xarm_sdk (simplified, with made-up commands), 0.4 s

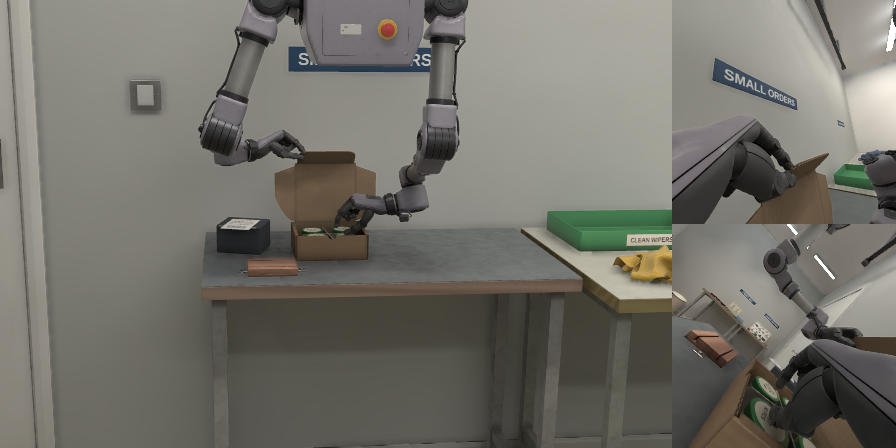R 236 1 85, 15 64 -75, -2 76 65, 11, tips 15 29 124, 22 66 125, 5 44 74, -11 40 66, -27 38 59. L 350 108 277, 0 -87 -49, -60 40 -70, 0, tips 16 -39 124, 21 -52 125, 5 -45 63, -12 -42 56, -28 -40 51. Base. Camera -2296 384 671, 97 -14 -22, -14 -99 1
right.set_servo_cartesian([236.4, 1.0, 85.0, 139.1, 7.0, 175.1])
right.set_gripper_position(100)
right.move_thumb(15.0, 28.6, 124.0)
right.move_index(22.2, 66.0, 125.3)
right.move_middle(5.0, 43.7, 74.2)
right.move_ring(-11.3, 40.3, 66.0)
right.move_little(-27.0, 37.6, 59.5)
left.set_servo_cartesian([349.6, 108.3, 277.2, -125.2, -31.5, -160.1])
left.set_gripper_position(0)
left.move_thumb(15.9, -39.2, 124.1)
left.move_index(20.9, -52.5, 125.1)
left.move_middle(5.0, -45.0, 62.9)
left.move_ring(-11.7, -42.3, 55.9)
left.move_little(-27.6, -39.6, 51.0)
base.move(0.0, 0.0, 0.0)

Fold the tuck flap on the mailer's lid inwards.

right.set_servo_cartesian([235.6, 0.0, 79.8, 139.4, 7.0, 175.2])
right.set_gripper_position(327)
right.move_thumb(12.6, 2.5, 125.1)
right.move_index(21.7, 66.1, 125.3)
right.move_middle(5.0, 43.0, 73.8)
right.move_ring(-11.4, 39.5, 65.4)
right.move_little(-26.9, 38.1, 59.3)
left.set_servo_cartesian([345.8, 107.5, 257.5, -121.7, -19.1, -169.5])
left.set_gripper_position(4)
left.move_thumb(20.9, -77.9, 101.5)
left.move_index(17.9, -16.6, 99.6)
left.move_middle(5.0, -44.8, 63.4)
left.move_ring(-11.5, -41.6, 56.6)
left.move_little(-27.4, -39.7, 51.0)
